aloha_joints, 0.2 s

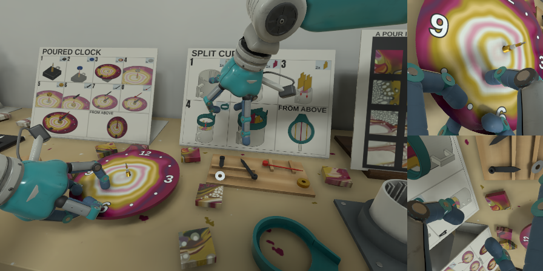R joints 51 73 -57 122 52 -74 -16, 477 -327 1000, 49 -6 -87, 16 99 2, 36, tips 0 -25 111, 92 0 112, 0 25 111, -92 0 112. L joints 26 -6 -18 87 32 -79 140, 470 -37 897, 22 -64 -73, 24 -69 68, 14, tips 0 24 120, 19 0 91, 0 -3 117, -19 0 91. Torso joints 528. Base. Head -34 27. Camera 152 -51 1152, 74 -49 -45, -55 -83 0
[0.447, -0.105, -0.315, 1.525, 0.565, -1.381, 2.435, 0.11, 0.000, 0.024, 0.120, 0.019, 0.000, 0.091, 0.000, -0.003, 0.117, -0.019, 0.000, 0.091, 0.887, 1.267, -1.002, 2.126, 0.908, -1.287, -0.288, 0.29, 0.000, -0.025, 0.111, 0.092, 0.000, 0.112, 0.000, 0.025, 0.111, -0.092, 0.000, 0.112, 0.528, 0.000, 0.000, 0.000, -0.585, 0.471]

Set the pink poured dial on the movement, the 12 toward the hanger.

[0.447, -0.105, -0.315, 1.525, 0.565, -1.381, 2.436, 0.05, 0.000, 0.020, 0.116, 0.020, 0.000, 0.091, 0.000, -0.008, 0.119, -0.020, 0.000, 0.091, 0.887, 1.267, -1.002, 2.126, 0.908, -1.287, -0.287, 0.29, 0.000, -0.025, 0.111, 0.096, 0.000, 0.108, 0.000, 0.024, 0.111, -0.095, 0.000, 0.109, 0.528, 0.000, 0.000, 0.000, -0.584, 0.471]
